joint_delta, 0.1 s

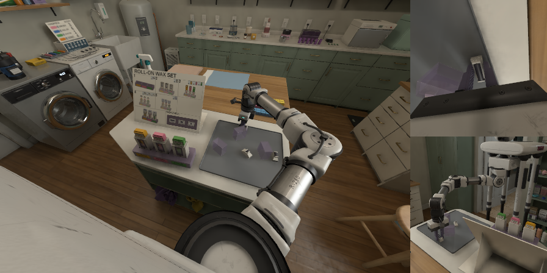R joints 33 92 -94 73 -88 87 -43, 859 35 23, 0 -1 -100, 99 -12 1, 23. Torso joints 633. Base. Camera 244 29 563, 63 24 -74, 36 -93 0

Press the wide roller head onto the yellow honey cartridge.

R500510507500507509500489 B500500500
